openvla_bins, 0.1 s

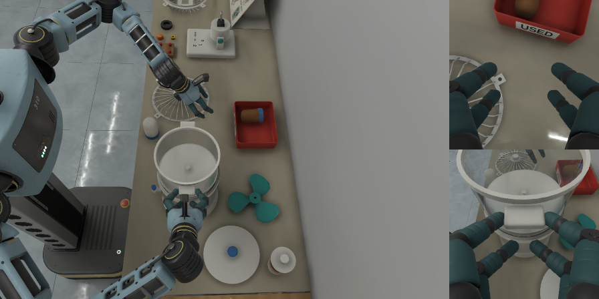R -101 131 857, -7 -44 90, 100 0 8, 39, tips 19 -27 131, 19 28 131, -19 14 128, -19 -14 128. L -77 -162 1185, 46 36 81, 28 81 -52, 59, tips 19 38 131, 19 -38 131, -19 -37 131, -19 38 131. Base. Camera 1100, 7 -49 -87

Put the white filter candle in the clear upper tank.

128 128 128 128 128 128 55 128 128 128 128 129 129 128 128 128 128 128 128 112 131 127 125 115 128 135 128 128 128 128 128 128 128 128 128 128 128 128 128 128 128
